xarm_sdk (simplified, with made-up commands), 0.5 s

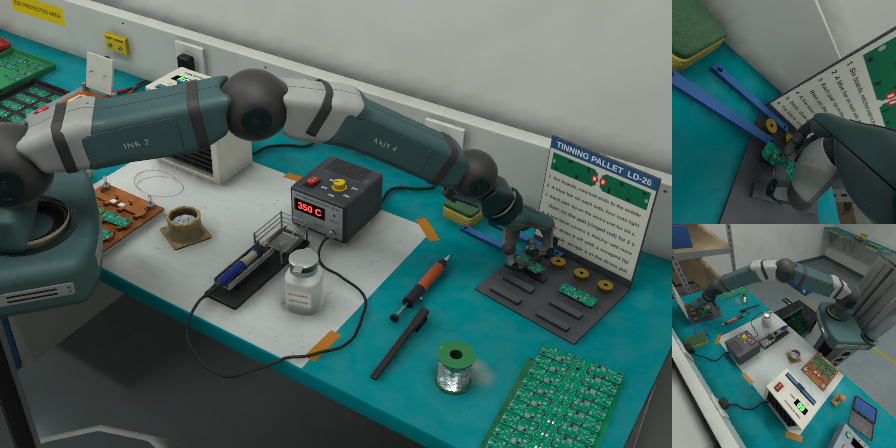R 838 -96 21, 6 -24 -97, 98 18 2, 9, tips 18 30 106, 18 63 107, 6 44 66. Base. Camera 217 -1046 917, 23 77 -60, 96 -28 0
arm.set_servo_cartesian([838.1, -95.8, 21.4, 178.8, 14.1, 100.0])
arm.set_gripper_position(79)
arm.move_thumb(17.5, 29.6, 106.2)
arm.move_index(17.8, 63.0, 107.5)
arm.move_middle(6.3, 44.1, 66.3)
base.move(0.0, 0.0, 0.0)

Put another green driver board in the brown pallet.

arm.set_servo_cartesian([806.9, -68.4, 105.2, 179.1, 13.5, 100.9])
arm.set_gripper_position(70)
arm.move_thumb(17.5, 29.6, 105.2)
arm.move_index(18.4, 61.4, 106.6)
arm.move_middle(6.4, 44.4, 67.2)
base.move(0.2, 0.0, 0.0)
